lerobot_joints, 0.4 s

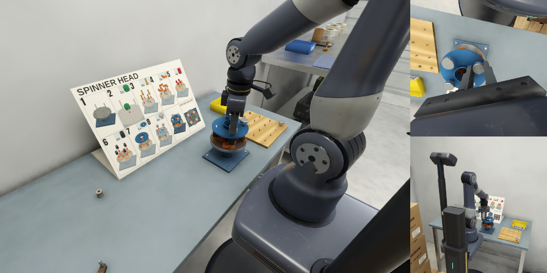R joints 10 6 122 0 52 143, 310 -44 958, 0 -1 -100, -46 89 -1, 24. Torso joints 492. Base. Camera 43 424 1314, 51 -62 -60, -76 -65 3
{"j1.pos": 9.7, "j2.pos": 5.9, "j3.pos": 122.2, "j4.pos": -0.4, "j5.pos": 51.8, "j6.pos": 142.9, "grip.pos": 22, "t1.pos": 492.1, "forward.pos": 0.0, "left.pos": 0.0, "turn_left.pos": 0.0}

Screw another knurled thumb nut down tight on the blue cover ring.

{"j1.pos": 9.6, "j2.pos": 5.9, "j3.pos": 122.2, "j4.pos": -0.4, "j5.pos": 51.8, "j6.pos": 143.0, "grip.pos": 32, "t1.pos": 492.1, "forward.pos": 0.0, "left.pos": -0.1, "turn_left.pos": 0.0}
